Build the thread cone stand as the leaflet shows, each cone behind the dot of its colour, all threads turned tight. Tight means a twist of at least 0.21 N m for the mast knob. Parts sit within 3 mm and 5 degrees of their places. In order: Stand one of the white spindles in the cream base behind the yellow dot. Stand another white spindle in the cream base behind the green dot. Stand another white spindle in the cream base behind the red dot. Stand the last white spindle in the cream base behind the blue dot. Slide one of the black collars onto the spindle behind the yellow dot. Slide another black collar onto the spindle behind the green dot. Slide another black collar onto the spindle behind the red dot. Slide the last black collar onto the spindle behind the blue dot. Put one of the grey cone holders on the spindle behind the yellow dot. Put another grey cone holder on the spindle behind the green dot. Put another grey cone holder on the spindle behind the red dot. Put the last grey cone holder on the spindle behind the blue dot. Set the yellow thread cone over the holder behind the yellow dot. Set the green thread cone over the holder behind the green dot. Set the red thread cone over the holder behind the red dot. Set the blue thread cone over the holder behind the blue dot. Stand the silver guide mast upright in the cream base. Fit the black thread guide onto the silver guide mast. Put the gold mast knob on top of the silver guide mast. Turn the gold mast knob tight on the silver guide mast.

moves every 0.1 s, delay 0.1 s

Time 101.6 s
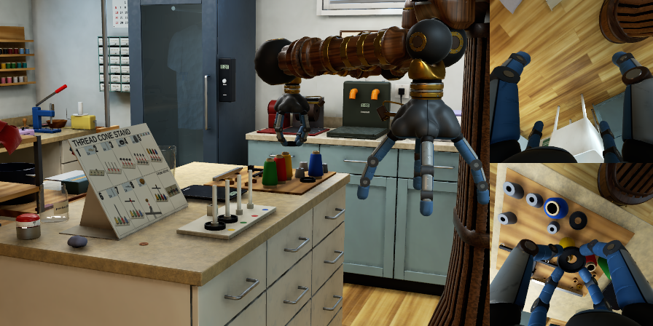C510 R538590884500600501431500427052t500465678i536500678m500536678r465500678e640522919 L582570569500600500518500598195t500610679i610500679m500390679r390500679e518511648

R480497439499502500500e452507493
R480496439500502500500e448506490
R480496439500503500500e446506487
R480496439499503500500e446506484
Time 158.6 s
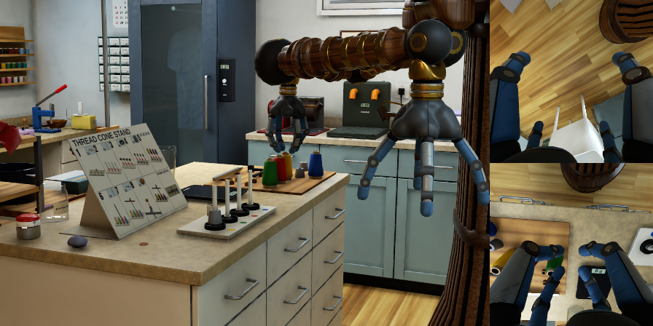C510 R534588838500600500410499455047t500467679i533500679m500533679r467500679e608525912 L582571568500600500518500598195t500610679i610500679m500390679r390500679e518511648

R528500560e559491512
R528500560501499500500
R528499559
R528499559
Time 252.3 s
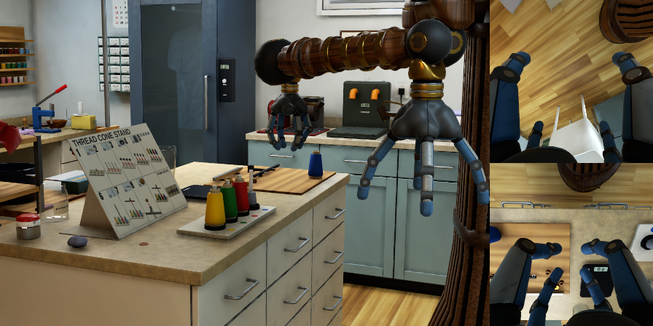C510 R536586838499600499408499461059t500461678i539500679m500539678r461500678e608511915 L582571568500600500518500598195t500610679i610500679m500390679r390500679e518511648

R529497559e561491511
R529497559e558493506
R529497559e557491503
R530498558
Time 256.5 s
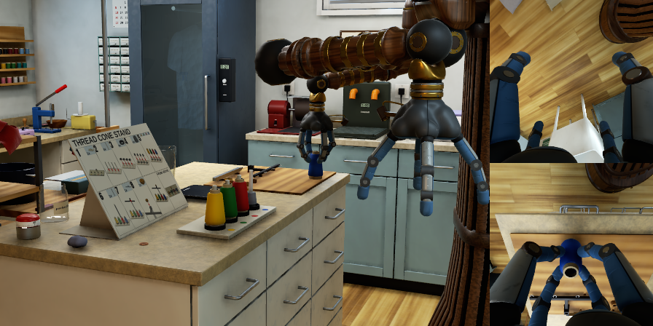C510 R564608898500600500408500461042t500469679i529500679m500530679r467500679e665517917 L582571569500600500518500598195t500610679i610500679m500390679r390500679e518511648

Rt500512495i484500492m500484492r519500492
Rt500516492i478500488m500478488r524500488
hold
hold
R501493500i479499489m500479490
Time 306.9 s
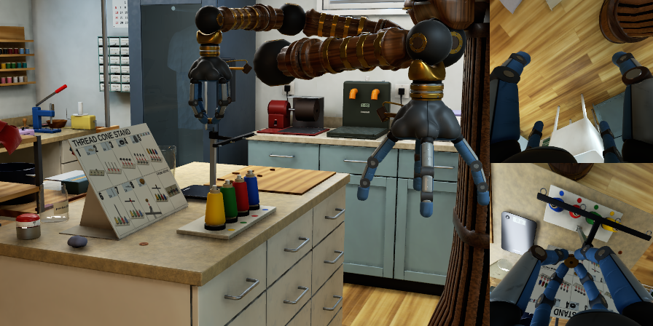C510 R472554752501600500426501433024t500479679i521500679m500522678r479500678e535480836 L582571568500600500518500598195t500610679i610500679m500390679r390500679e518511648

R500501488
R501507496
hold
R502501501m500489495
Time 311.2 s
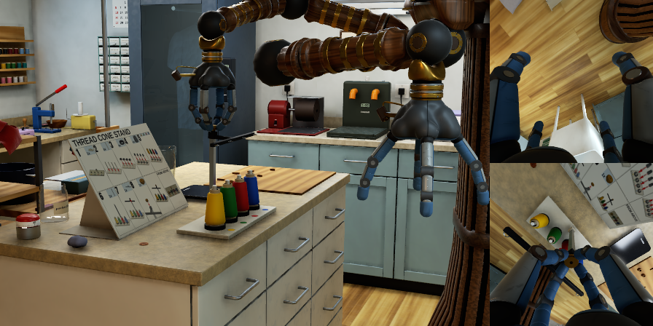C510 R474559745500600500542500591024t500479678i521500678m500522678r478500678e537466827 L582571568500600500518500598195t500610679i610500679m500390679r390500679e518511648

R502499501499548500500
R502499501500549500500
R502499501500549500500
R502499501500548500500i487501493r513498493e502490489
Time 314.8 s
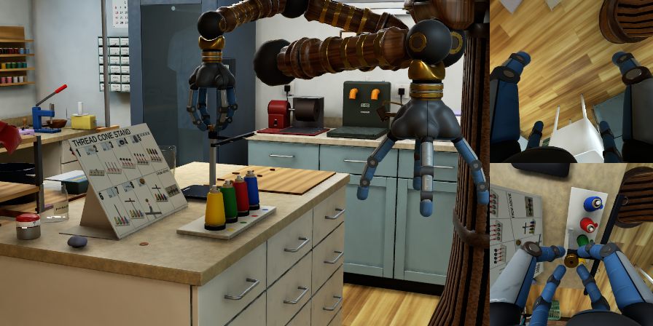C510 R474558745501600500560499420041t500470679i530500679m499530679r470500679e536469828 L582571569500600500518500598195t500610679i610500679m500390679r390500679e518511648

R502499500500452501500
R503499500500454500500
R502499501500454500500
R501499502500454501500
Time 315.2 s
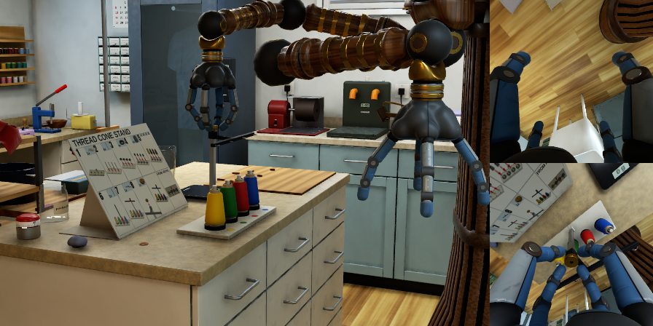C510 R474558745500600500598500481041t500470679i530500679m499530679r470500679e535476830 L582571568500600500518500598195t500610679i610500679m500390679r390500679e518511648

R501499502500454501500
R502500501500454500500
R502499500500454500500
R502498500500454500500
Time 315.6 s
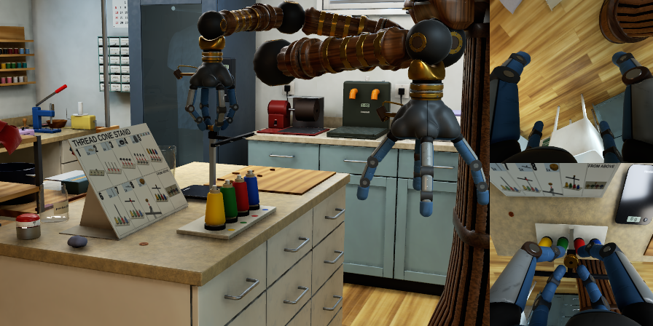C510 R474559745500600500587500550041t500470679i530500679m499530679r470500679e534479831 L582571568500600500518500598195t500610679i610500679m500390679r390500679e518511648

R501499501500454501500
R501500501500454501500
R502499501500454500500
R502499501500454500500
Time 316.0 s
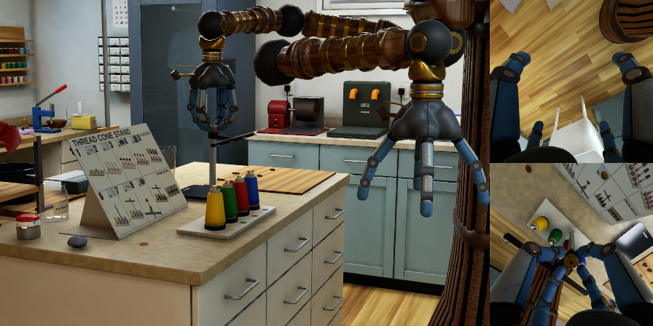C510 R474559745500600500533500594041t500470679i530500679m499530679r470500679e534482831 L582571568500600500518500598195t500610679i610500679m500390679r390500679e518511648

R501499501500454500500
R501499501500454500500
R502499501500454500500
R502499501500455500500
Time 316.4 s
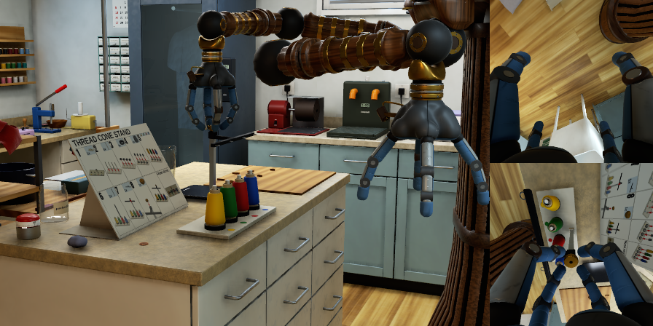C510 R474558745500600500463500593041t500470679i530500679m499530679r470500679e534484832 L582571568500600500518500598195t500610679i610500679m500390679r390500679e518511648

R502499501500455500500
R501499501500454501500
R501499501500454501500
R502499501500454500500
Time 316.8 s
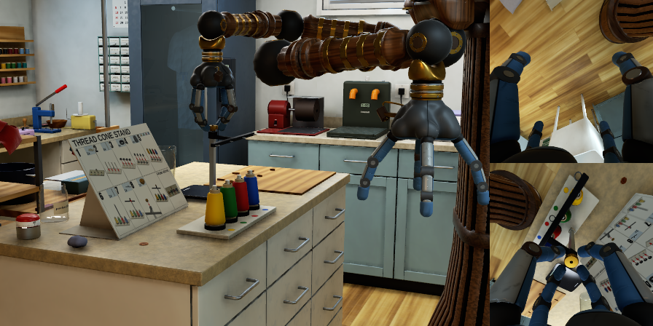C510 R474558745500600500411500546041t500470679i530500679m499530679r470500679e534486832 L582571568500600500518500598195t500610679i610500679m500390679r390500679e518511648

R502499501500454500500
R501499501500454500500
R501499500500457500500
R502499500500474500500
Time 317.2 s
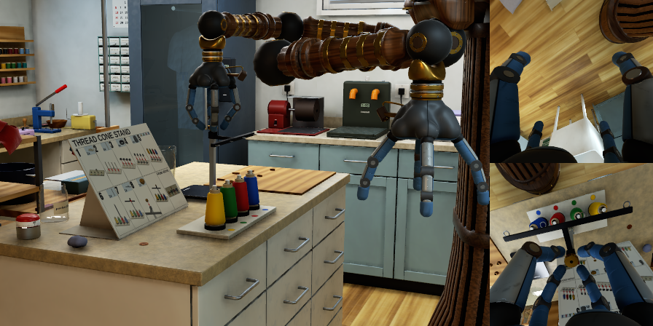C510 R474558745500600500403500477041t500470679i530500679m499530679r470500679e533488832 L582571568500600500518500598195t500610679i610500679m500390679r390500679e518511648

R502499501500491500500
hold
Rt500502500i497500500m501497500r502500500
Rt500505500i495500500m501495500r505500500
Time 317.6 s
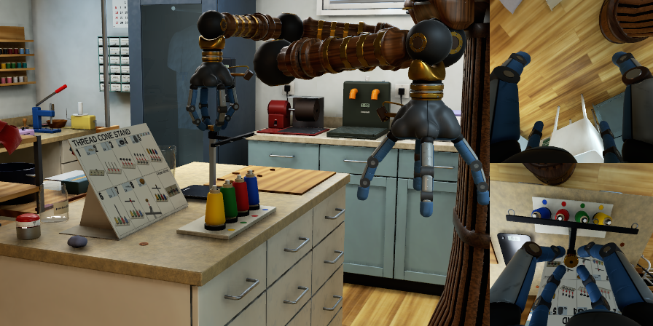C510 R474558745500600500411500454041t500470679i530500679m499530679r470500679e533488832 L582571568500600500518500598195t500610679i610500679m500390679r390500679e518511648

hold
Rt500505500i495500500m500495500r505500500
Rt500505500i495500500m500495500r505500500
Rt500505500i495500500m500495500r505500500
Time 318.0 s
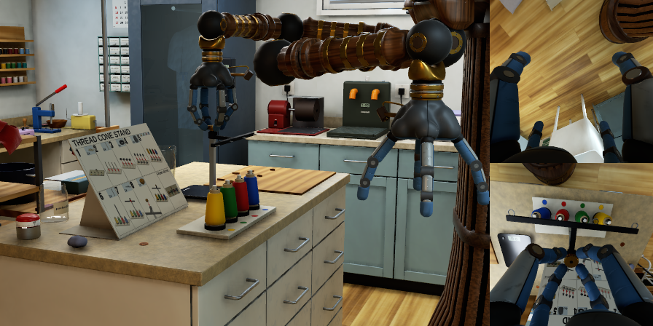C510 R474558745500600500411500455030t500475679i525500679m500525679r475500679e533488832 L582571568500600500518500598195t500610679i610500679m500390679r390500679e518511648

Rt500502500i494500500m500497500r505500500
Rt500502499i496500498m500496498r504500498
Rt500506497i491500495m500490495r508500495
Rt500509495i487500492m500486492r513500492
R501499501500504500500t500509495r513500493
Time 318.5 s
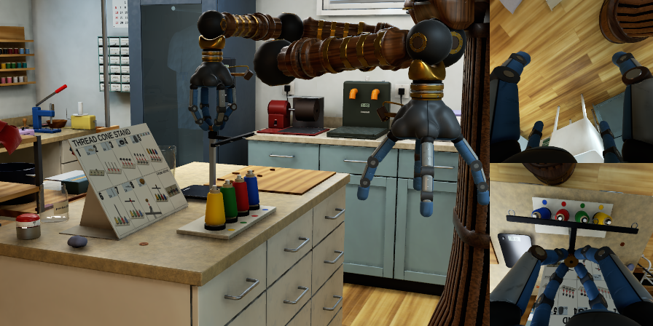C510 R474558745500600500411500455025t500478679i522500679m500522679r478500679e533488832 L582571568500600500518500598195t500610679i610500679m500390679r390500679e518511648

R501499501500520500500
R502499501500537500500
R502498501500545500500
R502499501500547500500
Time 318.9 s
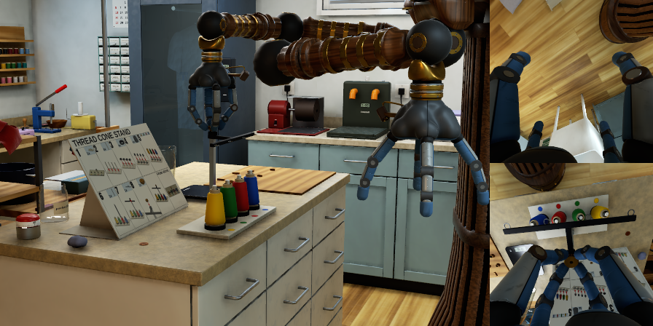C510 R474559745500600500401500483023t500479678i521500679m501521679r478500678e533487832 L582571568500600500518500598195t500610679i610500679m500390679r390500679e518511648

R502499501500547500500
R502499501500546500500
R501499501500546500500
R501498501500546500500
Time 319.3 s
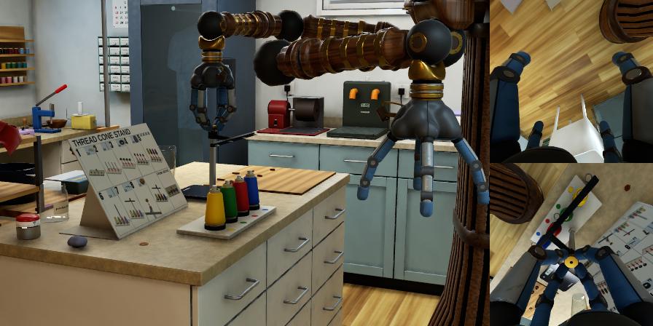C510 R474559745500600500415500552023t500479678i521500679m501521679r478500678e534486832 L582571568500600500518500598195t500610679i610500679m500390679r390500679e518511648

R502499501500546500500
R502499501500547501500e500491495
R502499501500547501500
R502499501500546500500
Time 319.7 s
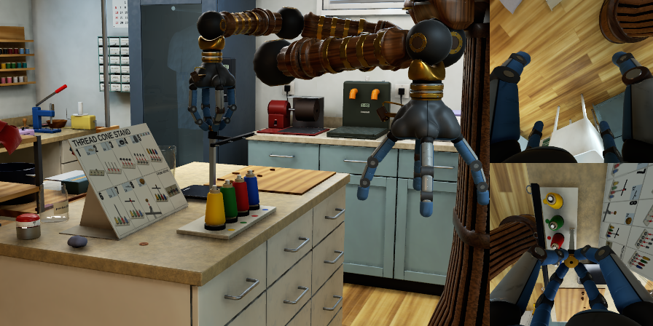C510 R474559745500600500470500595023t500479678i521500678m501521679r478500678e534482831 L582571568500600500518500598195t500610679i610500679m500390679r390500679e518511648

R502498501499546500500
R501499501499546500500
R501499501500546500500
R502499501500547500500m498487494r512498494
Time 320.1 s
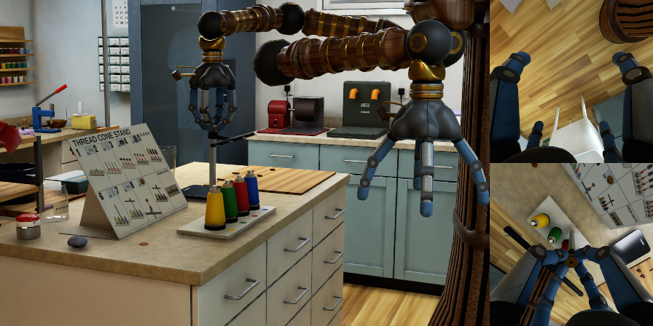C510 R474559745500600500540500592023t500479678i521500678m501521679r478500678e534479831 L582571568500600500518500598195t500610679i610500679m500390679r390500679e518511648

R502499501500547500500
R502499501500546500500
R502499501500546500500
R501499501500546500500
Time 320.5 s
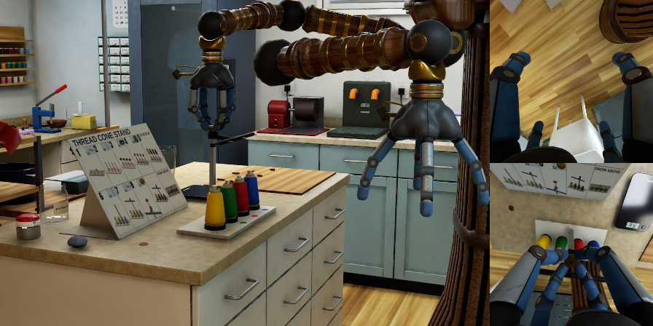C510 R474559745500600500590500543023t500479678i521500678m500521679r478500678e535476830 L582571568500600500518500598195t500610679i610500679m500390679r390500679e518511648

R501499501500546500500
R502499501499547500500
R502499501500547500500
R502499501500546500500
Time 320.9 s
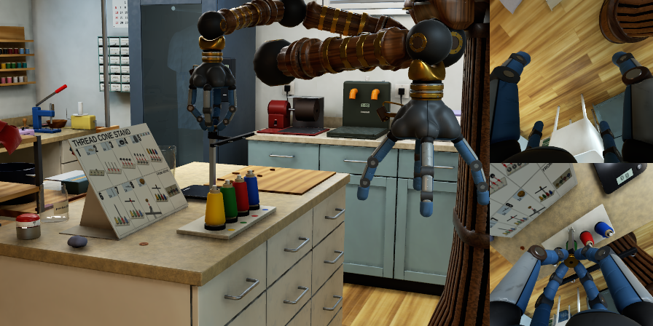C510 R474559745500600500596500473023t500479678i521500678m500521679r478500679e536473829 L582571568500600500518500598195t500610679i610500679m500390679r390500679e518511648

R502499500500547500500
R501499501500548500500
R501499501499548500500
R502499501499548500500
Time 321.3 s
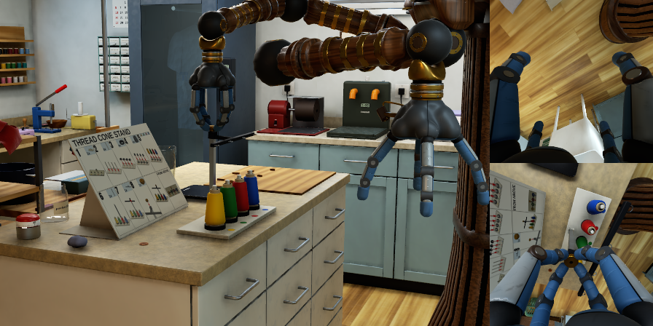C510 R474559745500600500554500416023t500479678i521500678m500521679r478500678e536469828 L582571568500600500518500598195t500610679i610500679m500390679r390500679e518511648

R502499501500549500500
R501499501500549500500
R501499501500537500500
R502499501500517500500
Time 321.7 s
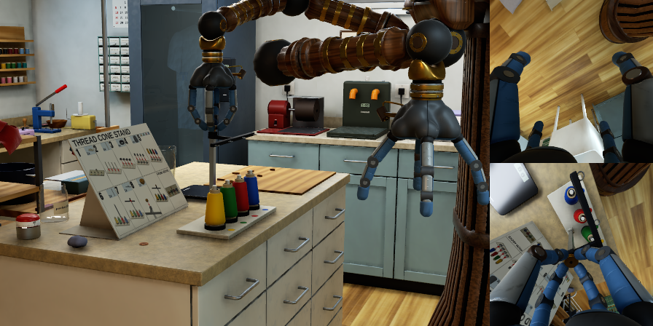C510 R474559745500600500482500402023t500479678i521500678m500521679r478500678e538464826 L582571568500600500518500598195t500610679i610500679m500390679r390500679e518511648

R502499501m500487493r513500493
hold
R502499501499500500500
hold
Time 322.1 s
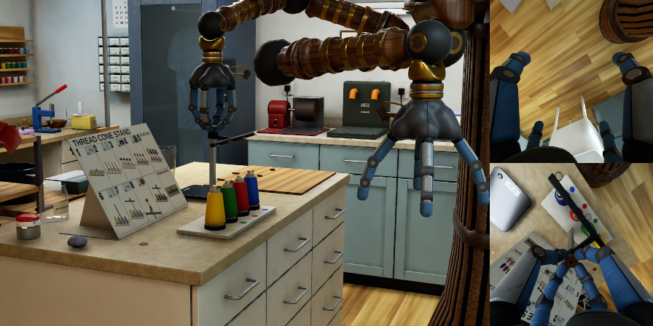C510 R474559745500600500467500406023t500478678i521500678m500521679r478500678e538463825 L582571568500600500518500598195t500610679i610500679m500390679r390500679e518511648

R501499501500500500500
R501499501
hold
hold
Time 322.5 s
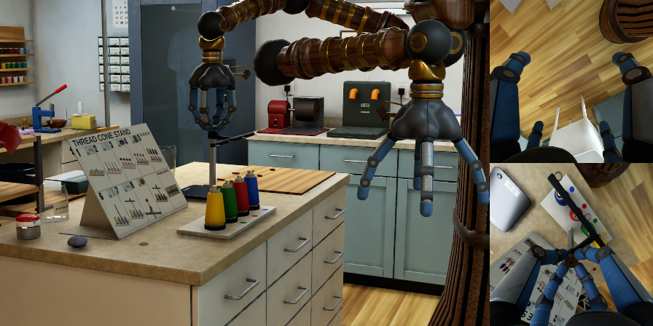C510 R474559745500600500467500406023t500479678i521500678m500521679r479500678e538463825 L582571568500600500518500598195t500610679i610500679m500390679r390500679e518511648

Rt500504498i494500497m500494497r506500497
Rt500499500i499500500m500499500r501500500
Ri501500500m500501500r499500500
Rt500499500i501500500m500501500r499500500
Rt500498499i502500499m500502499r498500499
Rt500497499i503500499m500503499r497500499
Rt500494500i507500500m500507500r493500500
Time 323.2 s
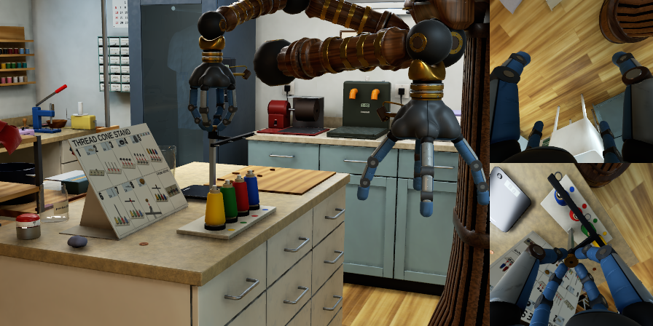C510 R474559745500600500467500406029t500476678i524500678m500524679r476500678e538463825 L582571568500600500518500598195t500610679i610500679m500390679r390500679e518511648

Rr494500501
hold
hold
R502499501500489500500e495515502
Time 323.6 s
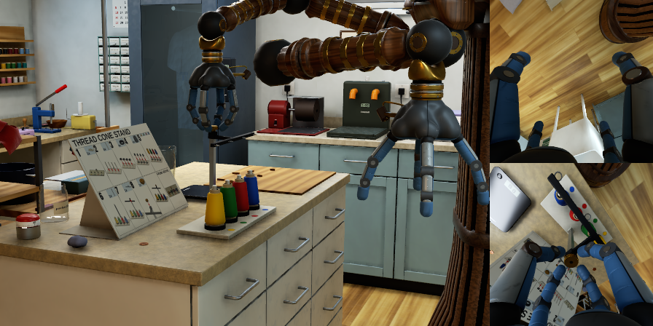C510 R474559745500600500467500406040t500470679i530500679m500530679r470500679e538463825 L582571568500600500518500598195t500610679i610500679m500390679r390500679e518511648

R502499501500469500500e491537511
R501500501500457500500e491541511
R501500502500453500500
R501499501500452501500
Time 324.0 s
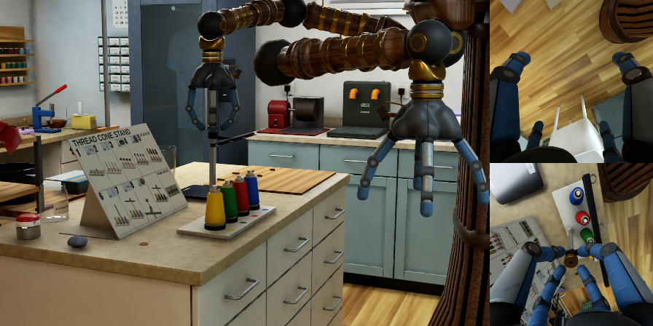C510 R474559745500600500515500401041t500470679i530500679m500530679r470500679e535474829 L582571568500600500518500598195t500610679i610500679m500390679r390500679e518511648

R502499500500452501500
R502499500500453500500
R502499501500453500500
R501500502500452500500
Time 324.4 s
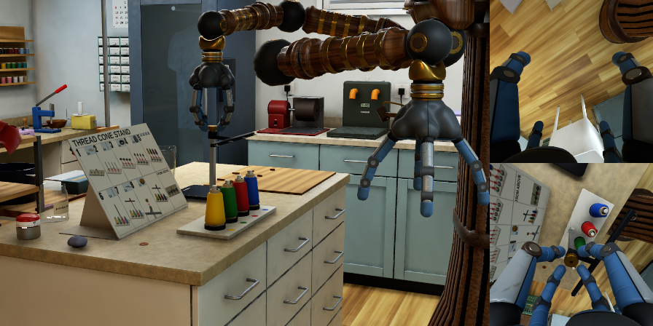C510 R474559745500600500578500437041t500470679i530500679m500530679r470500679e535477830 L582571568500600500518500598195t500610679i610500679m500390679r390500679e518511648

R501499502500452501500
R502499501500453501500
R502499501500453500500
R502499500500452500500
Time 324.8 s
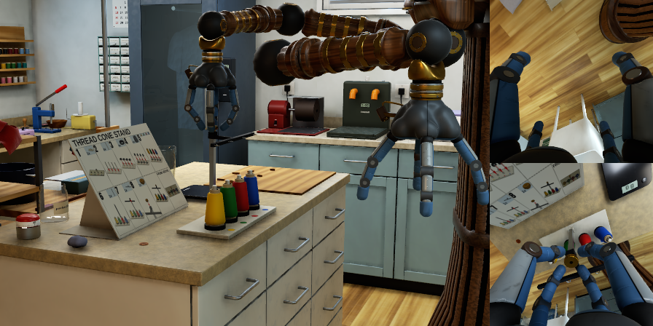C510 R474559745500600500600500506041t500470679i530500679m500530679r470500679e534480831 L582571568500600500518500598195t500610679i610500679m500390679r390500679e518511648

R502499500500452500500
R501499501500453501500
R501499501500453501500
R502499501500453500500
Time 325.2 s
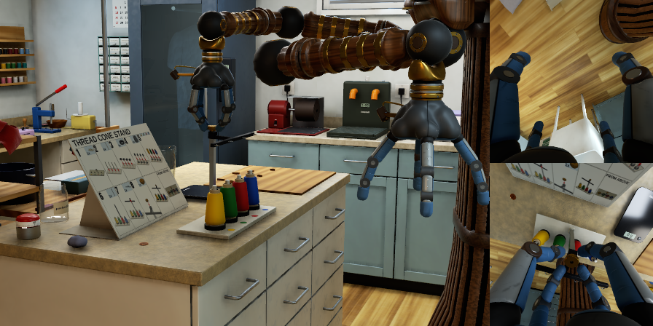C510 R474559745500600500570500571041t500470679i530500679m500530679r470500679e534483831 L582571568500600500518500598195t500610679i610500679m500390679r390500679e518511648

R502499501500452500500
R501499501500452500500
R501499501500453500500
R502499501500454500500
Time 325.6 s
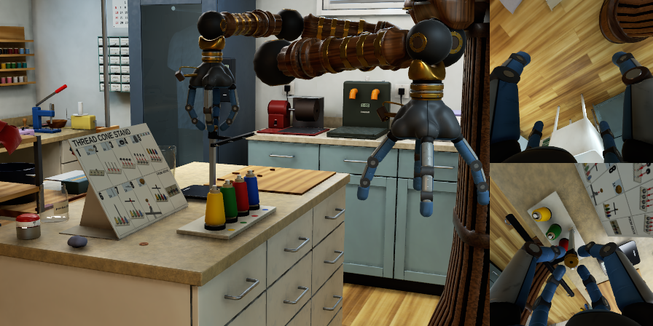C510 R474559745500600500504500600041t500470679i530500679m500530679r470500679e534485832 L582571568500600500518500598195t500610679i610500679m500390679r390500679e518511648

R502499501500454500500
R502499501500454500500
R501500501500455500500
R501500501500455500500
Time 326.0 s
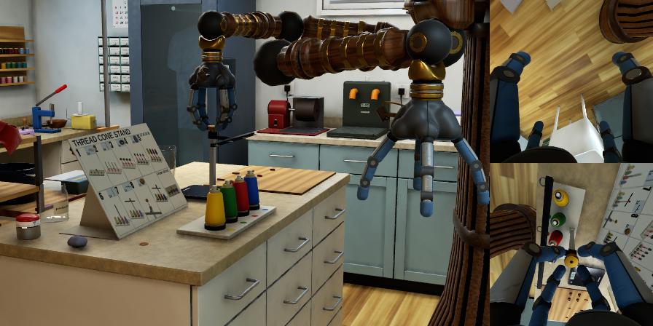C510 R474559745500600500438500578041t500470679i530500679m500530679r470500679e533487832 L582571568500600500518500598195t500610679i610500679m500390679r390500679e518511648

R502499501500454500500
R502499501500454500500
R501499501500455500500
R501499501500455500500
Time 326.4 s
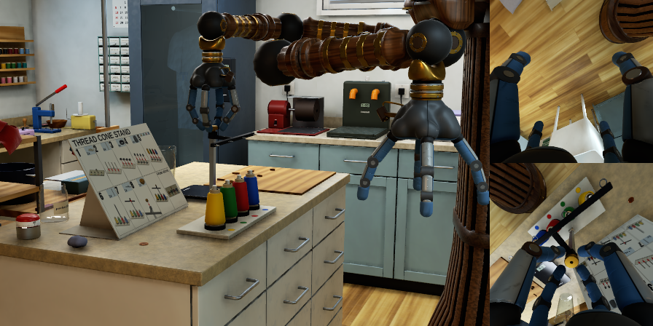C510 R474559745500600500402500519041t500470679i530500679m500530679r470500679e533488832 L582571568500600500518500598195t500610679i610500679m500390679r390500679e518511648

R502499501500455500500
R502499501500455500500
R502499501500460500500
R501499500500478500500
